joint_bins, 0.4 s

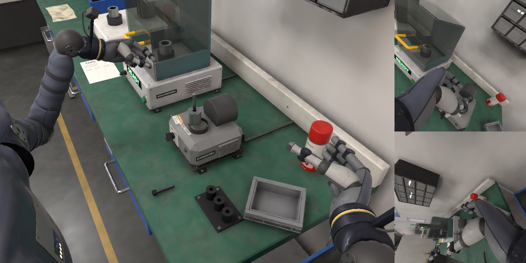R joints 51 36 -6 103 -92 71 -88, 566 -166 445, 0 100 8, 93 3 -38, 96, tips 15 -12 123, 21 106 124, 4 106 125, -13 107 122, -28 104 102. L joints 14 50 34 127 60 -86 87, 491 399 344, 64 -63 -44, -66 -74 12, 15, tips 15 -25 123, 16 -67 124, 6 -43 73, -10 -40 66, -21 -39 59. Torso joints 707. Camera 201 -424 834, 36 66 -66, 88 -48 0

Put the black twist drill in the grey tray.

128 128 128 128 128 128 128 255 128 128 128 128 128 128 128 128 128 128 128 128 128 128 128 167 161 52 109 119 129 124 53 127 139 131 127 116 131 128 128 130 128 128 131 128 128 130 128
